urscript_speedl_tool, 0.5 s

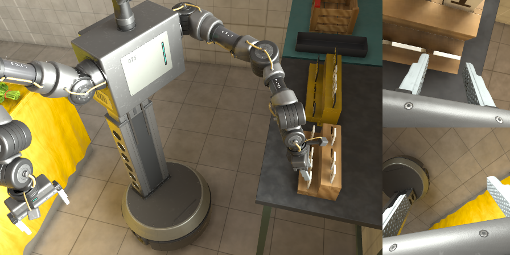R -471 808 443, 0 100 0, -69 0 -73, 110. L 341 1047 707, 37 92 -11, -28 0 -96, 49. Base. Camera 1154, -6 74 67, 100 8 0

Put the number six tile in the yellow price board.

speedl(in_tool([0.000, 0.000, 0.000, 0.00, 0.00, 0.00]), a=5) # right
rq_move(0) # right
speedl(in_tool([0.003, 0.002, 0.027, 0.00, 0.00, 0.00]), a=5) # left
rq_move(142) # left
set_base([0.000, 0.000, 0.000])
